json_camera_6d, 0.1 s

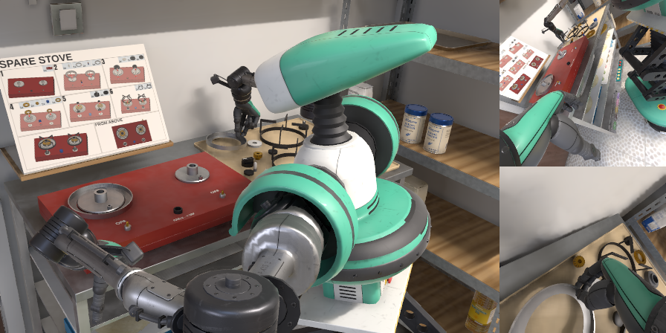R -37 -113 1772, -21 96 20, 48 -8 87, 0, tips 16 42 123, 23 53 125, 6 53 125, -10 40 62, -21 39 56. L -245 226 894, -6 89 45, -20 43 -88, 90, tips 15 6 125, 21 -99 126, 4 -99 125, -12 -100 122, -28 -99 104. Base. Camera 729, 5 -89 -44
{"right": {"position": [-0.037, -0.113, 1.772], "rotation": [-0.851, -0.279, 0.445, 0.483, -0.082, 0.872], "gripper": 0.000, "thumb": [0.016, 0.042, 0.123], "index": [0.023, 0.053, 0.125], "middle": [0.006, 0.053, 0.125], "ring": [-0.010, 0.040, 0.062], "little": [-0.021, 0.039, 0.056]}, "left": {"position": [-0.245, 0.226, 0.894], "rotation": [0.978, 0.143, -0.150, -0.198, 0.431, -0.881], "gripper": 0.090, "thumb": [0.015, 0.006, 0.125], "index": [0.021, -0.099, 0.126], "middle": [0.004, -0.099, 0.125], "ring": [-0.012, -0.100, 0.122], "little": [-0.028, -0.099, 0.104]}, "base": [0.000, 0.000, 0.000]}

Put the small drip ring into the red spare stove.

{"right": {"position": [-0.037, -0.119, 1.769], "rotation": [-0.851, -0.278, 0.446, 0.483, -0.079, 0.872], "gripper": 0.000, "thumb": [0.016, 0.051, 0.120], "index": [0.022, 0.048, 0.123], "middle": [0.006, 0.047, 0.122], "ring": [-0.010, 0.040, 0.059], "little": [-0.021, 0.039, 0.054]}, "left": {"position": [-0.245, 0.226, 0.894], "rotation": [0.978, 0.143, -0.150, -0.198, 0.431, -0.880], "gripper": 0.090, "thumb": [0.015, 0.006, 0.125], "index": [0.021, -0.100, 0.126], "middle": [0.004, -0.099, 0.125], "ring": [-0.012, -0.100, 0.122], "little": [-0.028, -0.100, 0.105]}, "base": [0.000, 0.000, -0.001]}
